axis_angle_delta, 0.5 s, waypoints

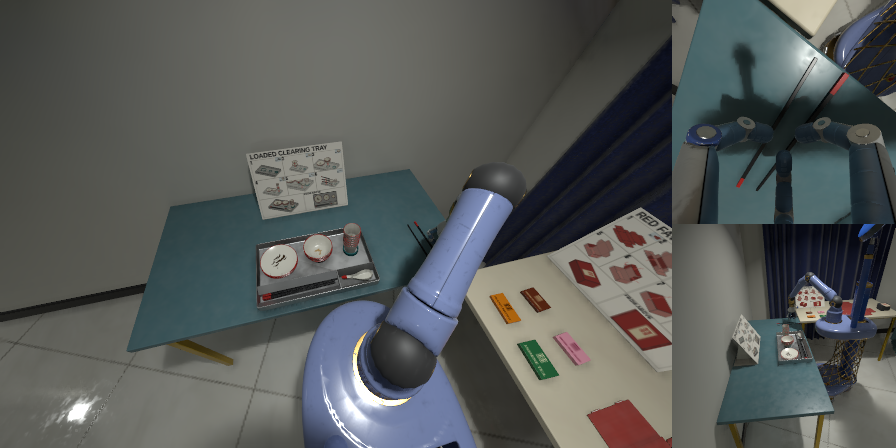R 400 -387 835, -1 0 -100, -6 100 0, 26, tips 0 -21 133, 18 11 133, -18 10 133. Base. Camera 14 134 1601, 61 -14 -78, -23 -97 0

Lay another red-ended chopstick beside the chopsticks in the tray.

position: 6.3 0.3 -4.5; rotation: -0.32 -0.01 0.95 1.0; gripper: 2.7; thumb: 0.0 -0.1 0.0; index: 0.0 0.0 0.0; middle: -0.1 0.1 0.0
base: 0.0 0.0 0.0
